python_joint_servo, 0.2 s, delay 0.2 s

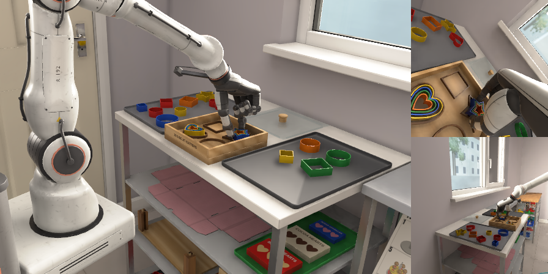R joints 16 -3 123 9 23 -41, 587 -122 902, 5 -16 -99, 100 7 4, 24, tips 21 34 177, 22 97 179, 9 62 102, -14 58 92, -31 56 83. Torso joints 384. Base. Camera -435 -804 1391, 72 57 -39, 63 -78 3
arm.servo_j([0.281, -0.049, 2.147, 0.166, 0.407, -0.721])
arm.gripper.move(0.024)
arm.move_thumb(0.021, 0.034, 0.177)
arm.move_index(0.022, 0.097, 0.179)
arm.move_middle(0.009, 0.062, 0.102)
arm.move_ring(-0.014, 0.058, 0.092)
arm.move_little(-0.031, 0.056, 0.083)
torso.move(0.384)
base.move(0.000, 0.000, 0.000)

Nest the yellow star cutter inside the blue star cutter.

arm.servo_j([0.280, -0.075, 2.114, 0.110, 0.473, -0.696])
arm.gripper.move(0.035)
arm.move_thumb(0.021, 0.027, 0.176)
arm.move_index(0.021, 0.105, 0.178)
arm.move_middle(0.009, 0.062, 0.105)
arm.move_ring(-0.014, 0.057, 0.093)
arm.move_little(-0.030, 0.056, 0.084)
